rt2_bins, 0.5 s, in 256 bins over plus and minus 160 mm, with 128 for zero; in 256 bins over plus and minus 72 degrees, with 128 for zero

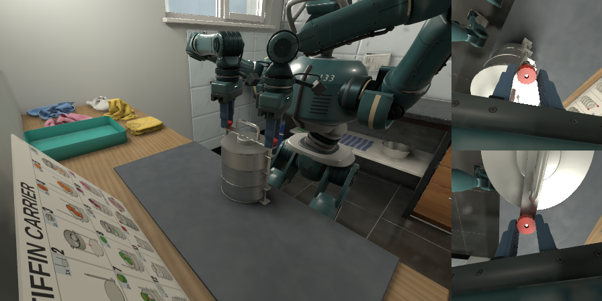R 407 -82 211, 0 0 -100, 92 38 0, 26. L 405 85 210, 0 1 -100, 94 33 0, 35. Base. Camera 815 368 433, -59 -66 -47, -75 66 1

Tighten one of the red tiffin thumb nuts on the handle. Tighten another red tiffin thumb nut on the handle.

0 128 128 128 128 128 23 209 128 128 129 127 128 22 206 128 128 128
